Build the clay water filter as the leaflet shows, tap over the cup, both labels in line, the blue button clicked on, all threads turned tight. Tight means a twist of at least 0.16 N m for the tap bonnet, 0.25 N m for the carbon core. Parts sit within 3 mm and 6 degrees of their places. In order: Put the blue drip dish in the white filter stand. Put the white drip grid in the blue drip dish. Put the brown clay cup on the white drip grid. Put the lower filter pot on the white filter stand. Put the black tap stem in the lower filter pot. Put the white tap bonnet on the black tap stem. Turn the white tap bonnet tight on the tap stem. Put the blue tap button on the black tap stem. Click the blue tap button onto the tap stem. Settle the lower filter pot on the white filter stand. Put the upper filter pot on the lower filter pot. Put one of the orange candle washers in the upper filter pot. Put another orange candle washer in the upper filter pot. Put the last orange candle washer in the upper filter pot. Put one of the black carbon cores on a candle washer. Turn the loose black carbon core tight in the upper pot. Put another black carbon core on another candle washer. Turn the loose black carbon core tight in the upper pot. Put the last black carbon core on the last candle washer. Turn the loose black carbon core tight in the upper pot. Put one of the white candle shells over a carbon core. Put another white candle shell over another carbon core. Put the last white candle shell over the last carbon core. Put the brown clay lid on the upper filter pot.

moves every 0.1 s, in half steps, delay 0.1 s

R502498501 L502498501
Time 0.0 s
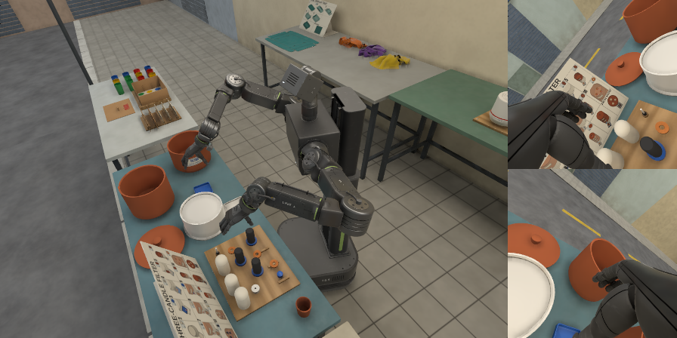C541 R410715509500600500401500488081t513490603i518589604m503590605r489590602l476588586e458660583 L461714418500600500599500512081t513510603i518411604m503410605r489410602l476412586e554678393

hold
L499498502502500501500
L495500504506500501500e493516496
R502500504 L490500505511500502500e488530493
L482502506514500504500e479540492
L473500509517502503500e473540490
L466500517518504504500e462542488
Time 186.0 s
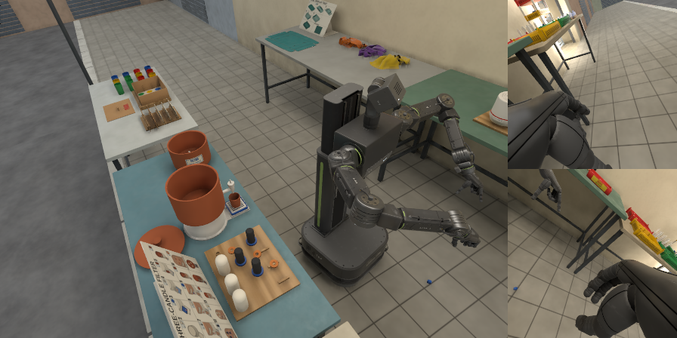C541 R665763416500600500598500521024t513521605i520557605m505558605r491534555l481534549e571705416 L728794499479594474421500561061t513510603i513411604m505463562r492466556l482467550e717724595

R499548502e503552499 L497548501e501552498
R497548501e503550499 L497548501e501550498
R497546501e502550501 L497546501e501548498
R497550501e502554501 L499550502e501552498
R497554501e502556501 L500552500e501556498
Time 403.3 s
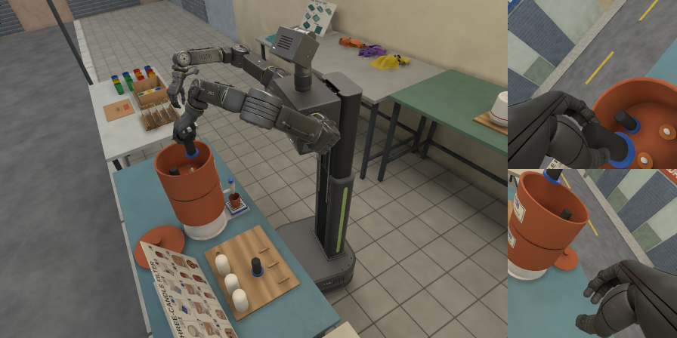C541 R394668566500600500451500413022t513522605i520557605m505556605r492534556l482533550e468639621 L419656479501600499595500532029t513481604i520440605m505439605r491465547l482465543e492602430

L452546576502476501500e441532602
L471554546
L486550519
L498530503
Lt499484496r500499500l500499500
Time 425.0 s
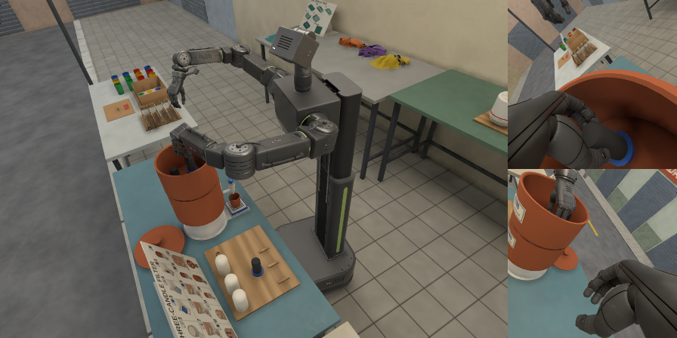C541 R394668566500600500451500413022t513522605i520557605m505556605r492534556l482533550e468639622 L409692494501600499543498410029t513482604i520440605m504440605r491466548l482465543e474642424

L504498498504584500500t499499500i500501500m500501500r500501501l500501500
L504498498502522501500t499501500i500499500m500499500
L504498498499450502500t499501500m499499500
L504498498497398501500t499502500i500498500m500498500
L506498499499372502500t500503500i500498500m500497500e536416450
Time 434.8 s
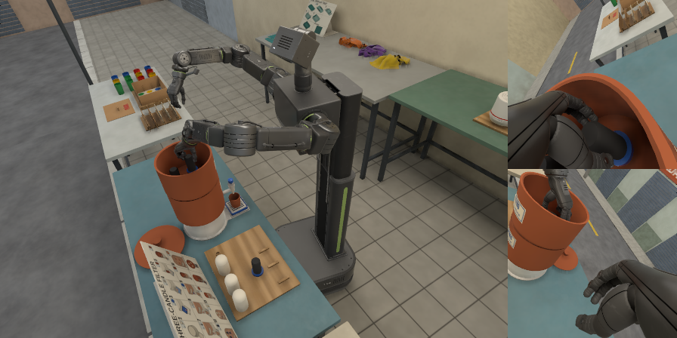C541 R394668567500600500451500413022t513522605i520557605m505556605r492534556l482533550e468639621 L410693494501600499593499463043t513488605i519432605m505433605r492466554l482467548e476625430

L499496497500362504500t499497500i500502500e475484607
L501496498498400503500t500495500i500505500m500505500
L503496499499442502500t500500499i500505500
Li500505500m500505500
Lt500499500i500501500m501500500
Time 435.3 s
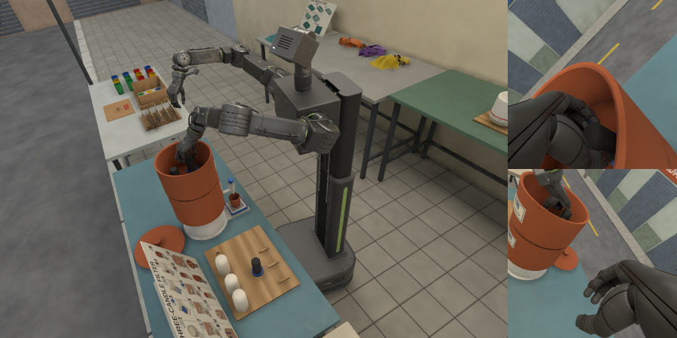C541 R394668567500600500451500413022t513522605i520557605m505556605r492534556l482533550e468639621 L409692495500600500590500544033t512484605i520438605m505438605r492466555l482467550e472621446

L504500498t501491499i500503499m500503499r500500499l500500499
Lt501483497i499507498m500506498r500500498l500500498
Lt502478494i499510497m500509497r500500497
Ll501500498
L503498499500510500500i499511498m500510497r500500498l501500498
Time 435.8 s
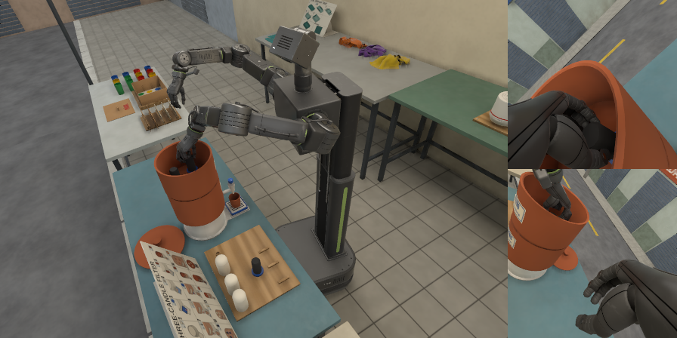C541 R394668566500600500451500413022t513522605i520557605m505556605r492534556l482533550e468639621 L409692494500600500588500547029t513482604i520440605m505440605r492466554l482467548e472622447

L503498499500530500500r500500498
L503498499500550500500r500500498l500500498
L503498499500562500500r500500498l500500498
L503498499500564500500e512504451
L504498500500566500500r500500498l500500498
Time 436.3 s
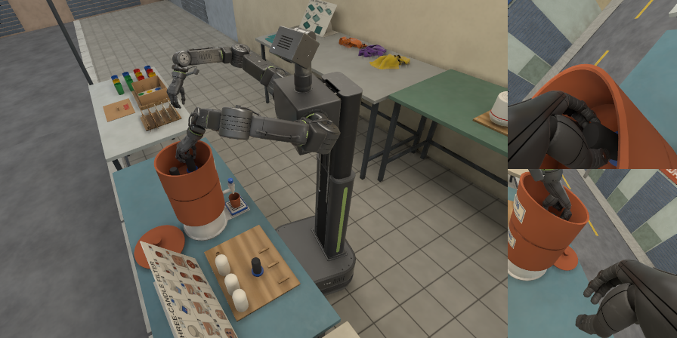C541 R394668566500600500451500413022t513522605i520557605m505556605r492534556l482533550e468639621 L409692494500600500597500526029t513482604i520441605m505440605r492467551l482467546e473622441

L506498499500566500500
L504498498500566500500
L504498498502564501500
L504498498502564501500t501480494r500499499l500499499
L504498498502564501500e502530466
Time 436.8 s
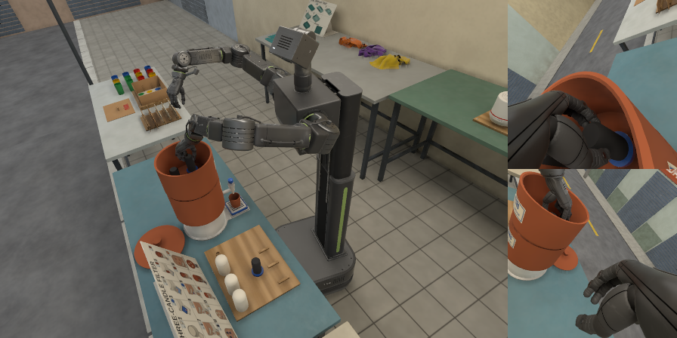C541 R394668566500600500451500413022t513522605i520557605m505556605r492534556l482533550e468639621 L409692494500600500598500478029t513482604i520441605m505440605r492467549l482467544e475625431

L503498499500564500500
L503498499500566500500
L504498498500566500500t500480495r499499499l500499500
L506498499502554501500
L504498498502534501500
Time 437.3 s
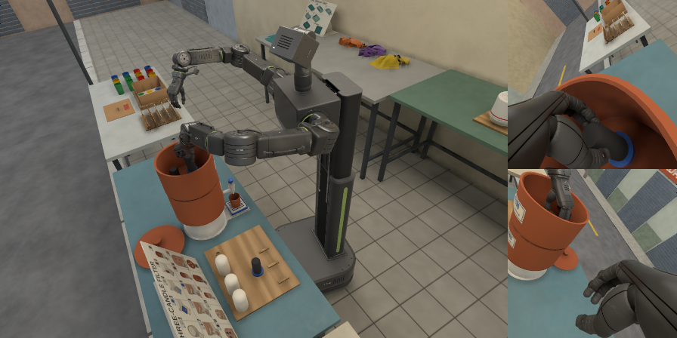C541 R394668566500600500451500413022t513522605i520557605m505556605r492534556l482533550e468639621 L409692494500600500574500433029t513482604i520441605m505440605r492465547l482466543e475635423

hold
hold
hold
hold
L506498499499516502500
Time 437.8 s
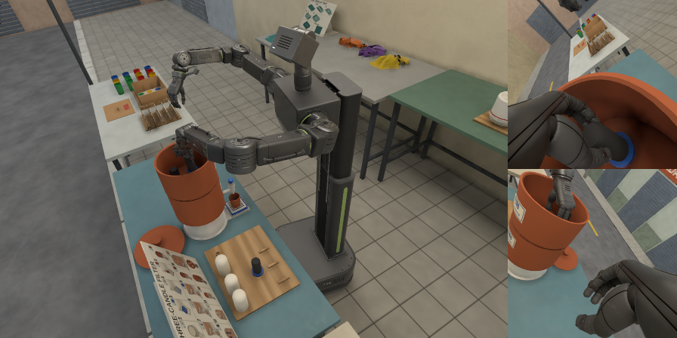C541 R394668566500600500451500413022t513522605i520557605m505556605r492534556l482533550e468639622 L409692494500600501567500426029t514482604i520440605m505440605r491465547l482465543e475637423

L506496499499532502500
L506498499500544500500t498480494m500509497r500499500
L506498499500544500500
L507498500500532500500
L507496500500518500500t496480494i499511497
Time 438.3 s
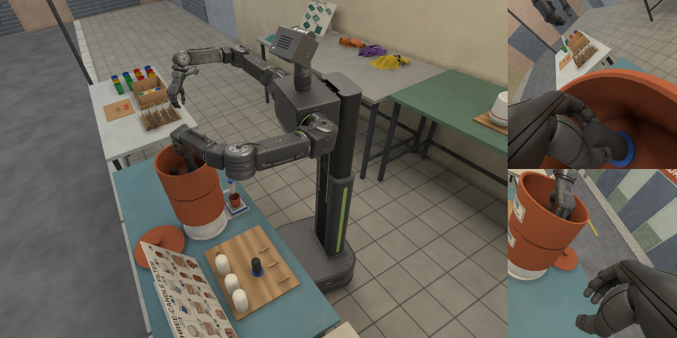C541 R394668566500600500451500413022t513522605i520557605m505556605r492534556l482533550e468639621 L409692494500600500549500413028t515481604i520440606m505440605r491464547l482465543e474642423

L506496499500508500500
hold
Lt494481494
hold
L506498499500496500500t497490498i500506499m501504499
L506498499500490500500t501500500i500500501m500501500e501486503
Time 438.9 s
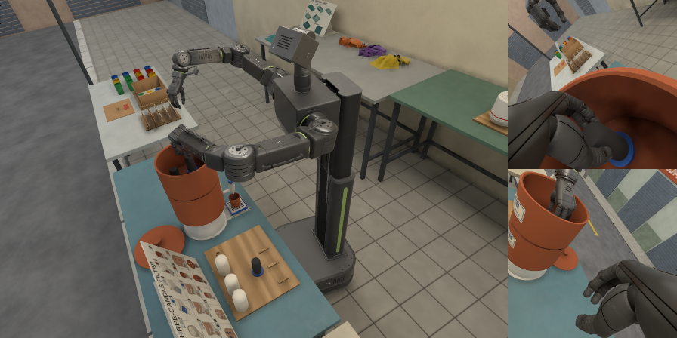C541 R394668566500600500451500413022t513522605i520557605m505556605r492534556l482533550e468639622 L409692494500600500545500410028t515481604i520440605m504440605r491464547l482465543e474644423

L506498499500482500500t500501500i500499500m500499500
L506496501500478500500t500502500i500499500m500498500
L504498500500470500500t500502500i500498500m500498500
L504498500500458500500t500502500i500497500m500498500
L504498498500458500500t499505500i500495500m500495500r500500501l500500501
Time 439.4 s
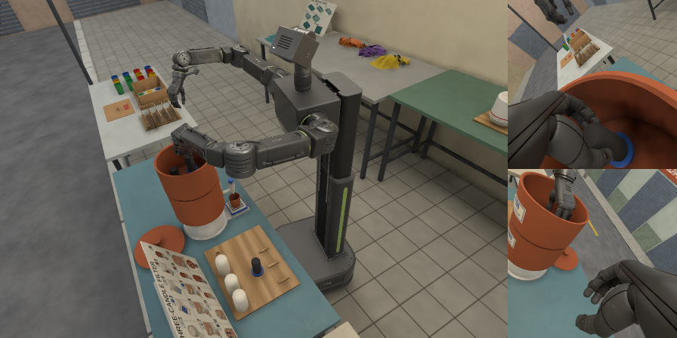C541 R394668566500600500451500413022t513522605i520557605m505556605r492534556l482533550e468639621 L410692494500600500555500417033t516484604i520438606m504438605r491464547l482465543e474640423

L503498499502470501500t498504500m501496500r500502505l500502505
Lt498503500l500501503
Lt498501500r500501503
Lt498494500i500506500m500505500r500500504l501501504
L504498498t499494500m500505500
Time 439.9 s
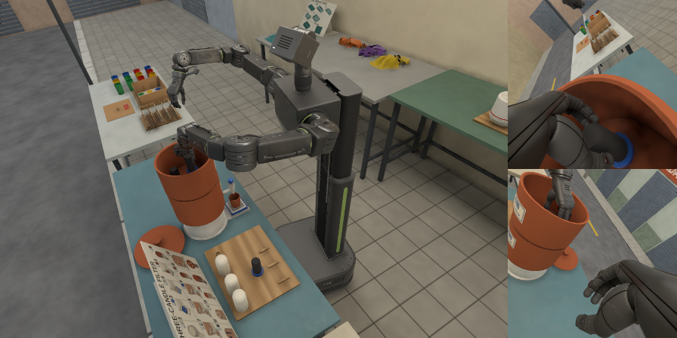C541 R394668566500600500451500413022t513522605i520557605m505556605r492534556l482533550e468639621 L409692495500600500570500429042t514488604i520433606m505433605r491466552l481466546e475635423

Li500506499m500505500r500500503
Lt500496500i500505499m500505500
Lm500502499
Lt501490498i499506499m500505498r500500498l500499498
Lt501483496i499509498m500508497l501500498
Lt501481495i499510498m500509497r500500497
L504498498499512502500t501481495i499511498m500510497l501500498
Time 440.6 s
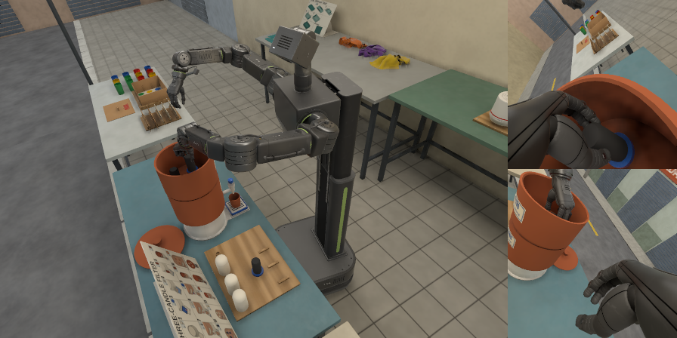C541 R394668566500600500451500413022t513522605i520557605m505556605r492534556l482533550e468639621 L410692494500600500570500429030t513482604i520440605m505439605r492466554l482467549e475635423

L503498499499532502500t501481495r500500498
L504498498500550500500i498511497r500500498l500500498
L504498498500562500500t500479494i498511497m500510497r500500498l500500498
L504498498500566500500t498479494r500500498e482552517
L506498499500566500500t496480494i499512497r500500498l500499498
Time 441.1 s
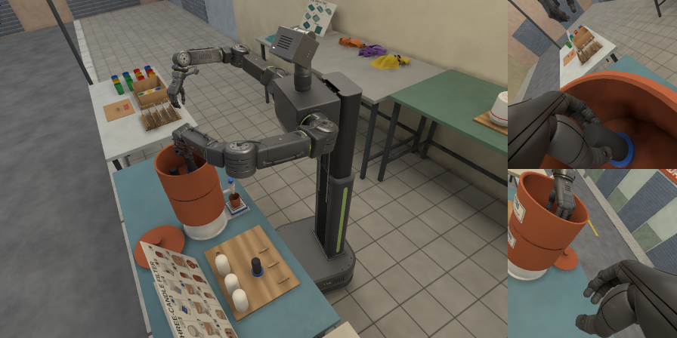C541 R394668566500600500451500413022t513522605i520557605m505556605r492534556l482533550e468639621 L409692494500600500552500415028t517481604i520440605m504440605r492466551l482467546e474642423

L507498500500556500500t493480494i499513497r500500498
L507498500500536500500
Lt491480494r500499498l500499499
Li499509497l500499499
Lt490480493
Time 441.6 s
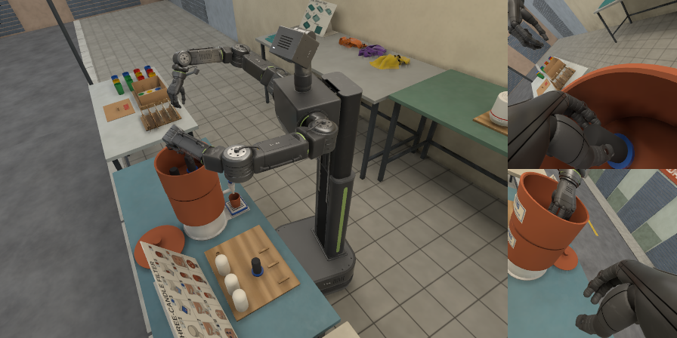C541 R394668567500600500451500413022t513522605i520557605m505556605r492534556l482533550e468639622 L410692495500600500521500402026t518481604i520442605m504441605r492466548l482466544e471648426

hold
L502498497500500500500t494486496i499507498m501507498r500499500
L502498497500494500500t497495499i500503499m500503499
L502498497500486500500t500501500i500499500m500499500r500501500
L500498496500480500500t500502500r500501500
L500498496500474500500t500502500i500498500m500498500
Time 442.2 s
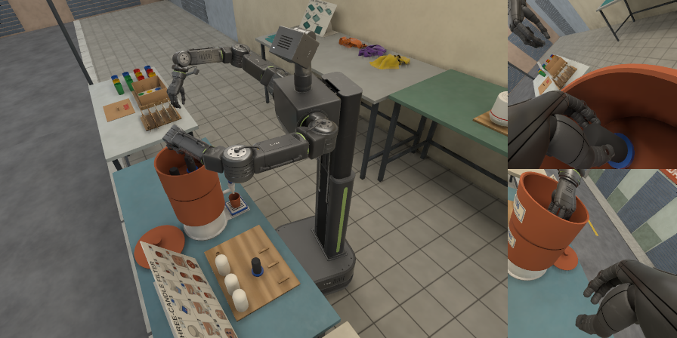C541 R394668566500600500451500413022t513522605i520557605m505556605r492534556l482533550e468639621 L410692494500600500525500403029t519482604i520441605m504439605r492465548l482465543e472648426

L500498496500460500500t500502500i500498500m500498500e510470487
L502498497499444502500t499505500i499494500m500495500r500500501l500500501
L502498497499432502500t496505500i499493500m501495500r500501502l500501503
L503498499502432501500t495504500m501497500r500500505
L504498500502450501500i500498500r500500504l501501505
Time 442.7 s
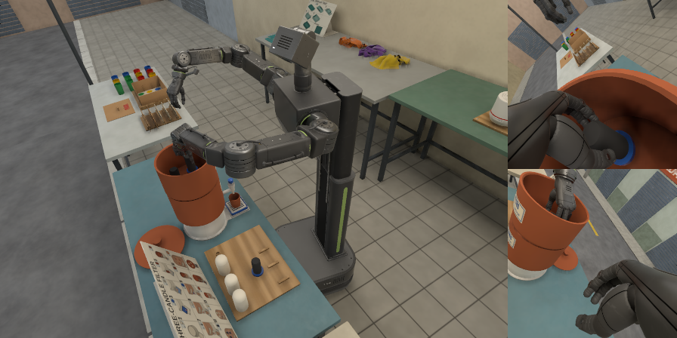C541 R394668566500600500451500413022t513522605i520557605m505556605r492534556l482533550e468639621 L409692494500600499557499418041t517487604i520433605m505433605r492466549l482466545e474641423

Lt497501500r500500503
Lr500500502
Lt499497500i500503500m500503500r500500503l500500502
Lt499495500i500508500m500505500
Li500505500
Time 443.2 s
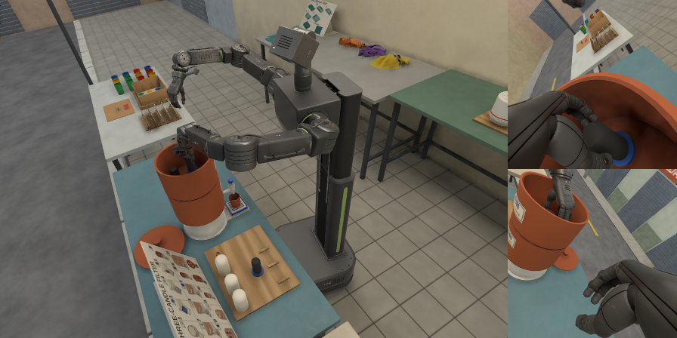C541 R394668566500600500451500413022t513522605i520557605m505556605r492534556l482533550e468639621 L409692494500600500570500429040t513487604i520434605m505434605r492466554l482467550e475635423

Lt500496500i500505500m500505500
Lt500496500i500499500m500505500
Lm501500500
Lt500496499i500503499m500502499
Lt501488498i499507499m500506498r500500498l500500498
Lt502481495i499511498m499510497
Lt502481495m500511497r500500497l501500498
L503498499500504500500t502480495i499511498m500511497l501500498
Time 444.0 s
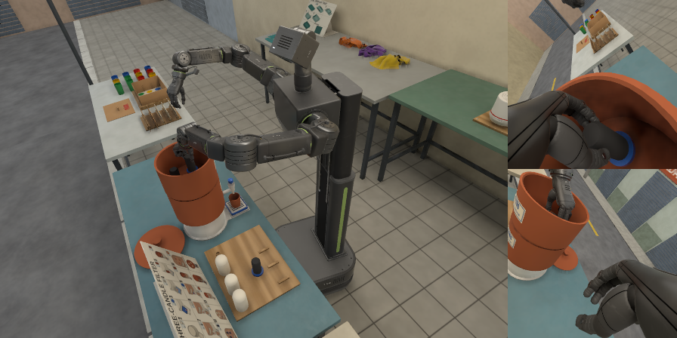C541 R394668566500600500451500413022t513522605i520557605m505556605r492534556l482533550e468639621 L409692494500600500570500429030t513481604i520439605m505439605r492466554l482467549e475635423

L504498498500520500500r500500498
L504498498500542500500r500500498l500500498
L504498498500558500500t501480494r500500498l500500498e489548503
L506498499500564500500
L506498499500566500500t497480494r500500498l500500498
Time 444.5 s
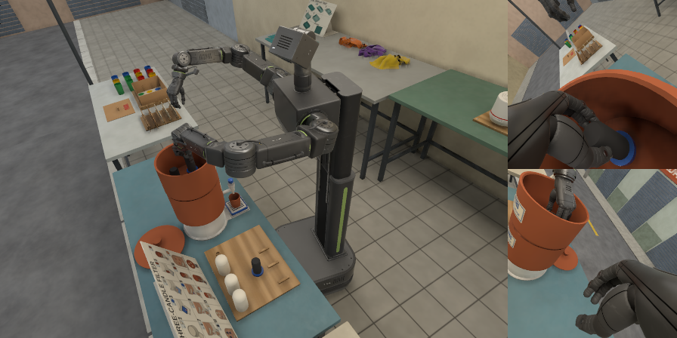C541 R394668566500600500451500413022t513522605i520557605m505556605r492534556l482533550e468639621 L409692494500600499552499415029t517481604i520439605m505440605r492466551l482467546e474640423

L506498499502564501500
L506498499503546499500t492481494i499512497r500499498l500500498
hold
L508498498500510500500t489482494l500499499
hold
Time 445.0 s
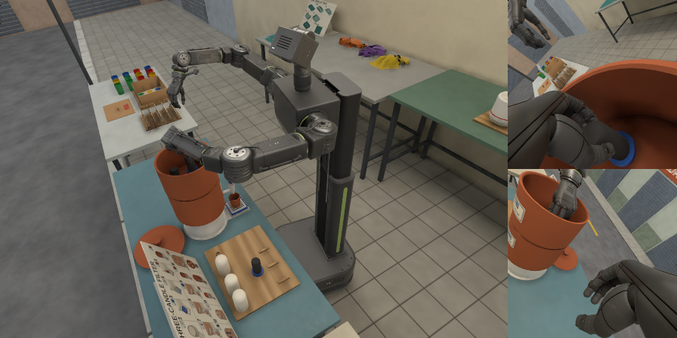C541 R394668566500600500451500413022t513522605i520557605m505556605r492534556l482533550e468639622 L409692494500600501522501402027t520480604i519439605m504441605r492466548l482467544e472648426

Lt487482494i500512497r499499499
hold
L506498499500500500500t486482494l500499499
hold
hold
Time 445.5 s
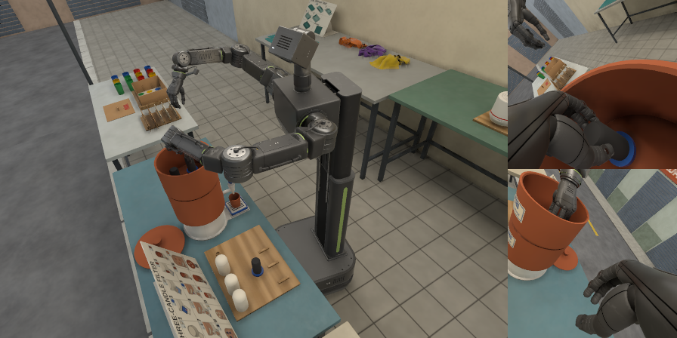C541 R394668566500600500451500413022t513522605i520557605m505556605r492534556l482533550e468639622 L409692494500600500522500402027t519480604i520439605m504441605r491465547l482465543e472648426

hold
L504498498500500500500
hold
hold
hold
L504498498500500500500t488481494i500511498m502509497r500499499
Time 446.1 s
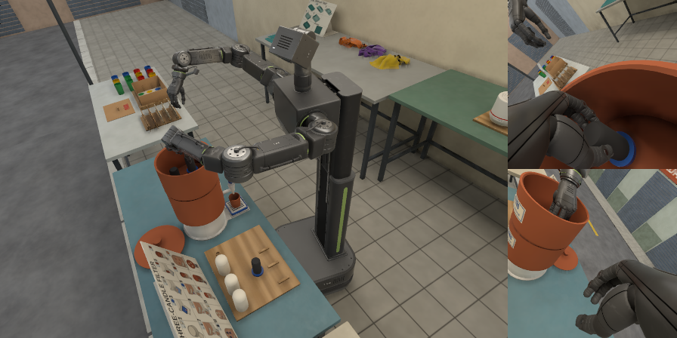C541 R394668566500600500451500413022t513522605i520557605m505556605r492534556l482533550e468639621 L409692494500600501523501403028t518481604i520439605m504441605r491465547l482465542e472648426

hold
hold
hold
L506498499499498502500t493485496i499508498m501507498
L507498500499494502500t496494499i500503499m501503499
L508498498499488502500t500501500i500499500m500499500
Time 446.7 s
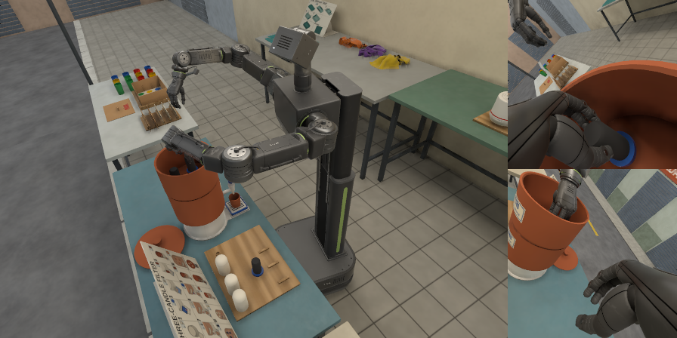C541 R394668566500600500451500413022t513522605i520557605m505556605r492534556l482533550e468639621 L409692494500600500525500403028t517481604i521439605m504441605r491464547l482465542e472647426

L507498500500484500500t500501500i500499500m500499500
Lt500502500i500498500m500499500
L506492499500492500500t500502500i500498500m500498500
L505458496t500505500i500495500m500495500r500500501l500500501
L509420489500496500500t498507500i499494500m501491499r500501503l501502502
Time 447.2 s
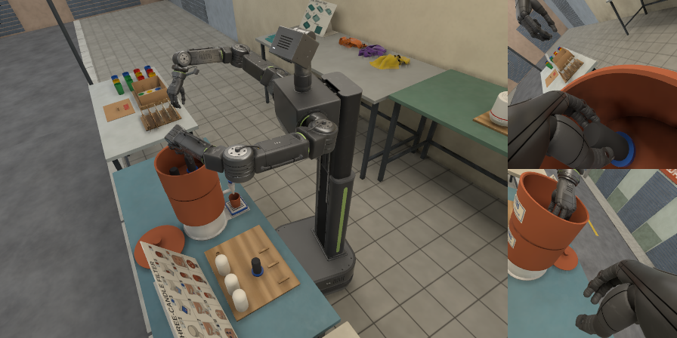C541 R394668566500600500451500413022t513522605i520557605m505556605r492534556l482533550e468639621 L409692494500600500533500406034t517483604i521437605m504438606r491464547l482465542e473646424

L521394473500494500500t497506500r500503504l500502504e523444479
L540394452500490500500t496502500i499500500m501498500r500501504l501502504e539440456
L558418426500484500500t497503500i500498500m500499500l500501504e558448430
L574446405500480500500i500498500r500500502
L581470393501476498500r500500502l500500502
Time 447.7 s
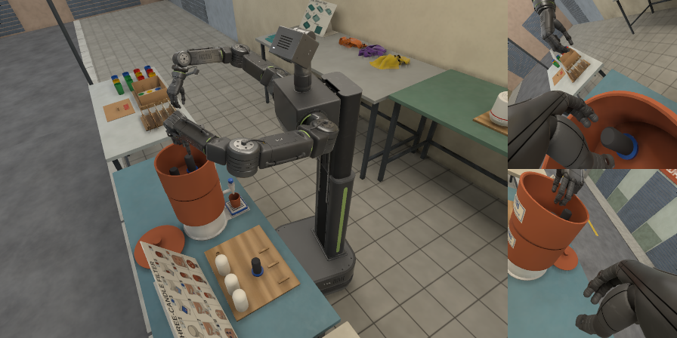C541 R394668567500600500451500413022t513522605i520557605m505556605r492534556l482533550e468639621 L414674488499600500539500408046t514490604i520432605m505431605r492466551l482467547e479636418

L586484389501476498500
L586490389499474497500r500500502l501500502e604500409
L586492389498474499500e610500418
L588494390499474497500r500500502l500500501e615508426
L589494388501474498500e620518433
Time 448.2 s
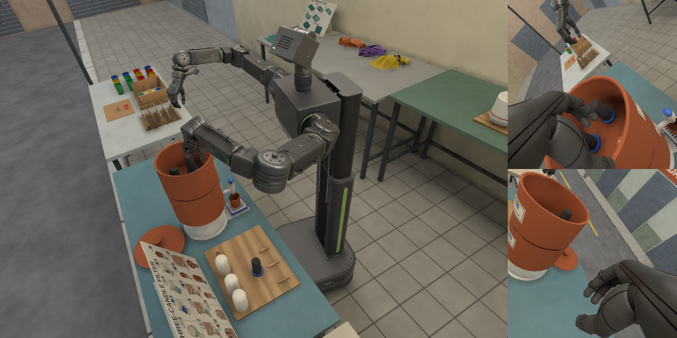C541 R394668566500600500451500413022t513522605i520557605m505556605r492534556l482533550e468639621 L431670465499600500554500416049t513492604i520429605m505430605r492466554l482468550e499634398

L587494387501476498500e623522442
L587492387498476499500
L586492389498476499500
L586494389499474497500
L586496389499474497500
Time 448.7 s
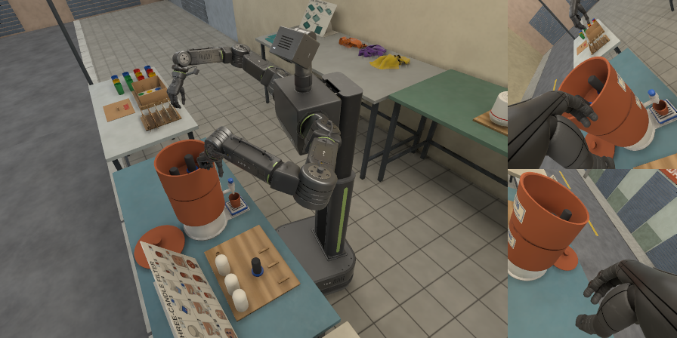C541 R394668566500600500451500413022t513522605i520557605m505556605r492534556l482533550e468639621 L449668442499600500569501427050t513492604i520429605m505430605r492466555l482468550e526638385

L586502389499474497500
L583520394498476499500
L577544399498478499500
L564576417498482499500
L547602440499486497500
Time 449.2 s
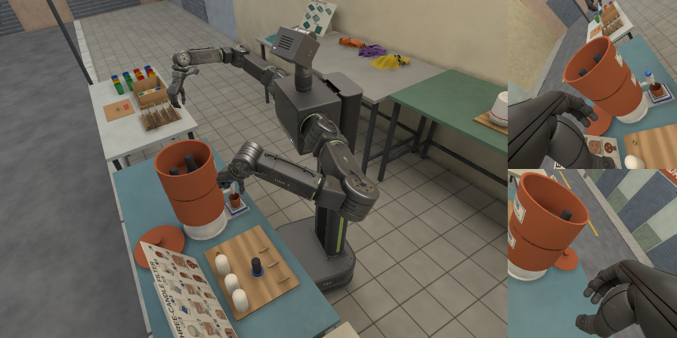C541 R394667566500600500451500413022t513522605i520557605m505556605r492534556l482533550e468639621 L466670419499600500581501441050t513492604i520429605m505430605r492466555l482468550e551649383

L529622464
L516632482500496500500
L507636493
L503638499
L502636501
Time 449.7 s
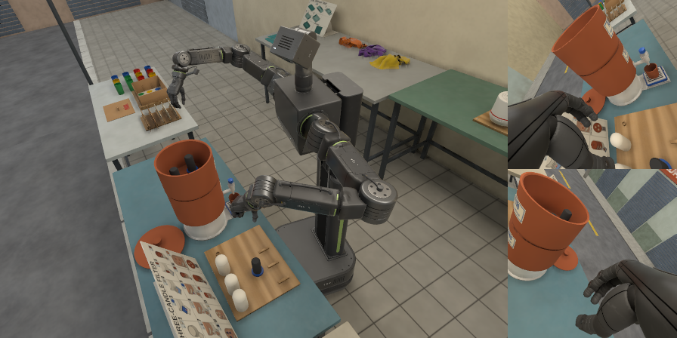C541 R394668566500600500451500413022t513522605i520557605m505556605r492534556l482533550e467639621 L472695411500600500584500446050t513492604i520429605m505430605r492466555l482468550e563656386

L503636502
L503636499
L504636500
L503636499
L502634501
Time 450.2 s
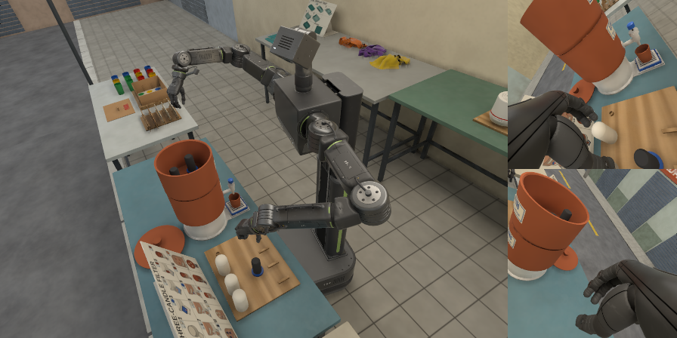C541 R394668566500600500451500413022t513522605i520557605m505556605r492534556l482533550e468639621 L472724411500600500584500446050t513492604i520429605m505430605r492466555l482467550e559657384

L502626501
L502612501
L503586499
L502562501
L503534499
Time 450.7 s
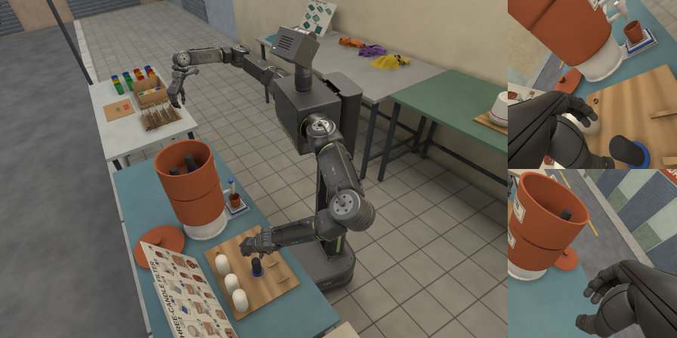C541 R394668566500600500451500413022t513522605i520557605m505556605r492534556l482533550e468639621 L472750411500600500584500446050t513492604i520429605m505430605r492466555l482467550e547660383

hold
hold
L502500501
hold
hold
L502514504
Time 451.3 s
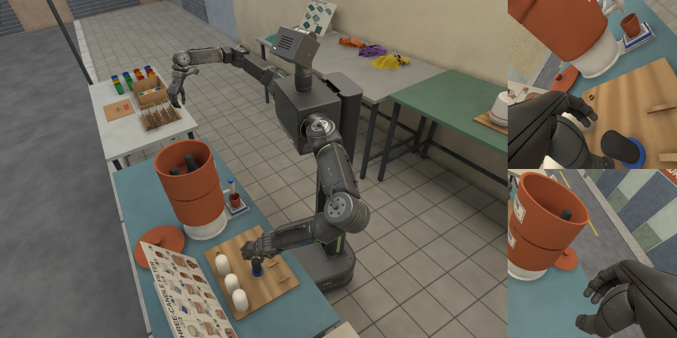C541 R394668566500600500451500413022t513522605i520557605m505556605r492534556l482533550e468639621 L472754411500600500584500446050t513492604i520429605m505430605r492466555l482467550e544662383

L503526507500498500500
L504536505
L502538504
L503534502
L503530502498500499500
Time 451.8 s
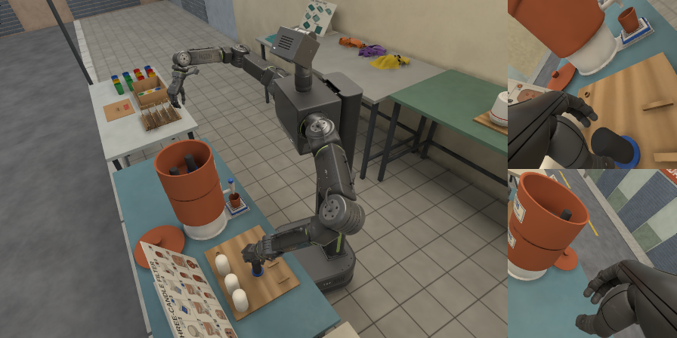C541 R394668566500600500451500413022t513522605i520557605m505556605r492534556l482533550e468639621 L472760412500600500585500447050t513492604i520429605m505430605r492466555l482467550e541664383

L502522501
L502516501
L502510501
hold
hold
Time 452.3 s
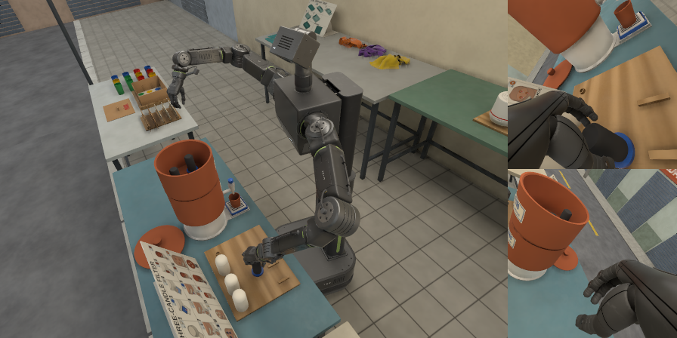C541 R394668566500600500451500413022t513522605i520557605m505556605r492534556l482533550e468639621 L472765412500600500585499447050t513492604i520429605m505430605r492466555l482467550e538666383

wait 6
Lt500494500i500506500m500505500
Lt500489500i500511500m500511500
Lt500488500i500512500m500512500
Lt500497500i500501500m500501500
Lt500492498i499502499m500502499r500500498l501499499
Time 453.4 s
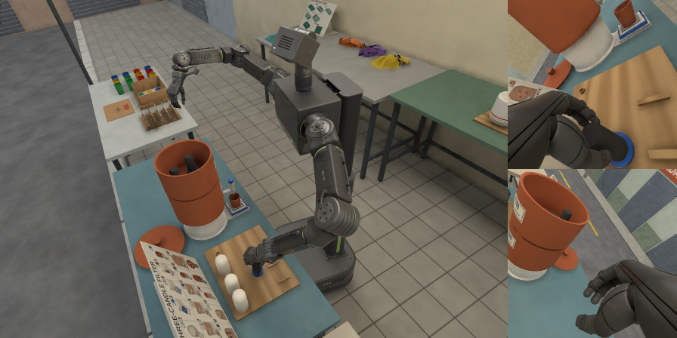C541 R394668566500600500451500413022t513522605i520557605m505556605r492534556l482533550e468639621 L472765412500600499585499447032t513483605i520440606m505439605r492466555l482467550e538666383

Lt501485497i499505499m500505498l501500498
L501476503t501483496i499508498m500508498r500500498
L501436503t501484496i499509498m500510497r500500498l501500498
L502396501t501484496i499510498r500500498l501500498
L502372501r500500498
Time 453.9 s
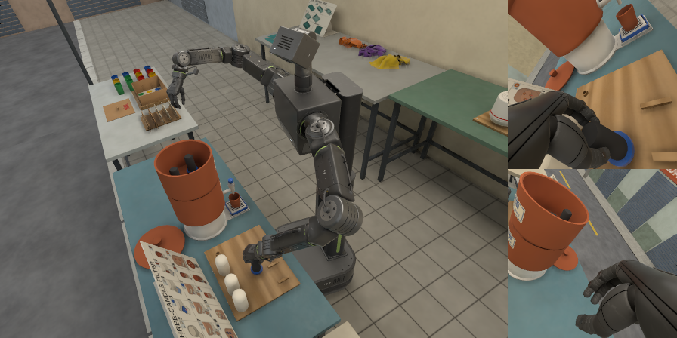C541 R394668566500600500451500413022t513522605i520557605m505556605r492534556l482533550e468639621 L472759412500600499585499447029t513481604i520439605m505438605r492466553l483467548e540664383

L503362502r500500498l500500498
L502358501
L502358501m500509498r500500498l500500498
L502358501
L501358503r500500498l500499498
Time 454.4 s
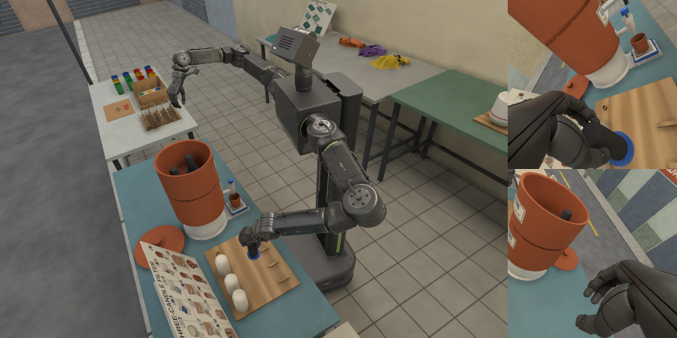C541 R394668566500600500451500413022t513522605i520557605m505556605r492534556l482533550e468639621 L472730412500600499585499447029t513481604i520440605m505439605r492466550l482467545e556657384

L501358503
L495360508503498499500
L488362519503494499500i499508498r500499499l500499499
L476368535502488501500
L463374548500482500500
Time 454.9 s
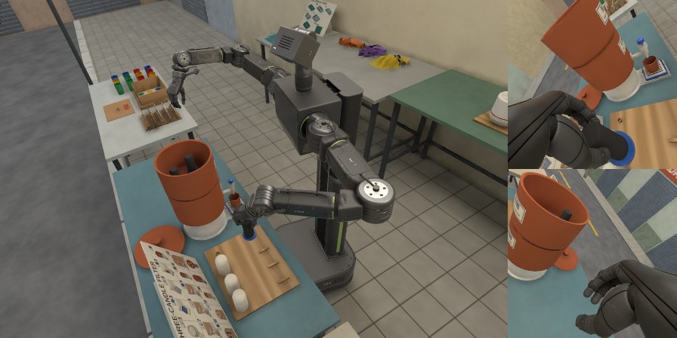C541 R395667566500600500451500413022t513522605i520557605m505556605r492534556l482533550e468639621 L471701414500600500586500449029t513481604i520440605m505439605r492465548l482466543e562655385

L451386564500478500500
L440400573500472500500r499499499l500499500e400472487
L433412585502468501500e382458492
L429420590502466501500
L427426594502466501500
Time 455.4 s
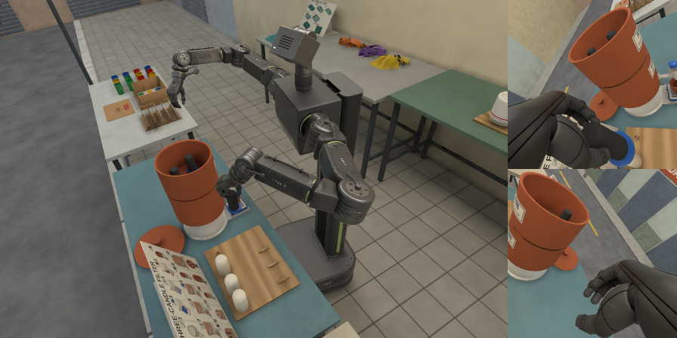C541 R394668566500600500451500413022t513522605i520557605m505556605r492534556l482533550e468639621 L459679428501600500594499466029t513481604i520440605m505439605r491464547l482465543e546650382

L426428595500464500500
L425428597501464503500e361424541
L425428597501464503500e375402556
L426428595501464503500e392382574
L427428594500464500500e408368594
